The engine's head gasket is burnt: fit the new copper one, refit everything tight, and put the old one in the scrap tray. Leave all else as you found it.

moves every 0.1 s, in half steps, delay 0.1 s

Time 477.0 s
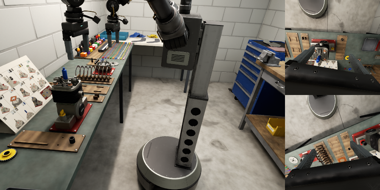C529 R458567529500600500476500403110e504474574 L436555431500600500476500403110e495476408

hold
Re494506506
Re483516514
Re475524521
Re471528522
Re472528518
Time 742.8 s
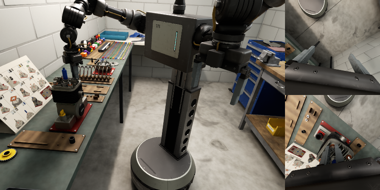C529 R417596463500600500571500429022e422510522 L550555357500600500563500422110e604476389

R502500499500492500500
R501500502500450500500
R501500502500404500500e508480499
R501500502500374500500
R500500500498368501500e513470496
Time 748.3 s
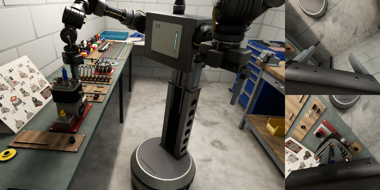C529 R417596463500600501573500432012e422510522 L550555357500600500563500422110e604476389

hold
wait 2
R501500497500498500510
R501500497500498500509
hold
hold
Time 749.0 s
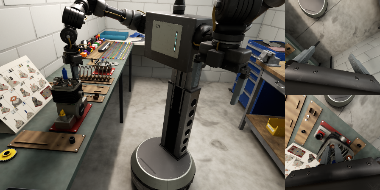C529 R417596463500600500571500429021e422510522 L550555357500600500563500422110e604476389

R498500501500500500500
R499500503
R499500503500474500500e503490501
R501498502500426500500
R500498500500386500500
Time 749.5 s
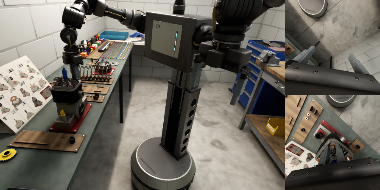C529 R417596463500600500579500438021e422510522 L550555356500600500563500422110e604476389

R502498499500372500500e513472496
R500500500500370500500
R500498500500368500500
R501500502500368500500
R500498500500368500500e504492501
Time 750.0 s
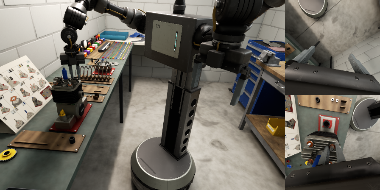C529 R417596463500600500586500551021e426503520 L550555356500600500563500422110e604476389

R498500501500368500500e499502503
R500500500500368500500e497506503
R498500501500368500500
R500500500500368500500e500500500
R500500500500368500500
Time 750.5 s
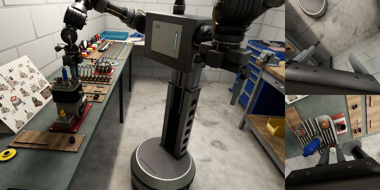C529 R417596463500600500503500600021e426503520 L550555356500600500563500422110e604476389

R502500499500368500500e497502503
R501500502500368500500e499500503
R500500500499368498500e499502503
R498500501500370500500e499502503
R500498500500370500500
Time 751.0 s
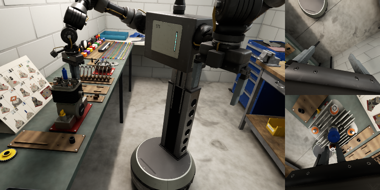C529 R417596463500600500411500546021e426502520 L550555356500600500563500422110e604476389

R501500502500370500500e499500503
R501500502500368500500e499502503
R500500500500370500500e497502505
R500500500500368500500e500500500
R500500500500376500500
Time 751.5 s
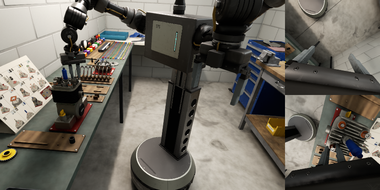C529 R417596463500600500419500441021e426503521 L550555356500600500563500422110e604476389

R500500500500390500500
R500498500500422500479
R500498500500460500500
hold
hold
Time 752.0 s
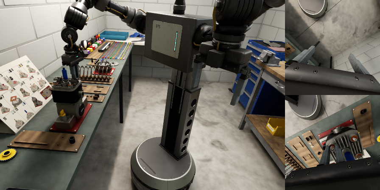C529 R417596463500600500475500403013e427500520 L550555356500600500563500422110e604476389

hold
hold
R500500500500526500500
R500500500500572500500
R500502500500610500500
R500502500500624500500
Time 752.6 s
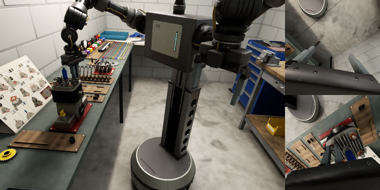C529 R417596463500600500455500411012e426501520 L550555356500600500563500422110e604476389

R500502500500628500500
R500502500500626500500
R501502502500626500500
R501502502500626500500e494510506
R501502502500628500500
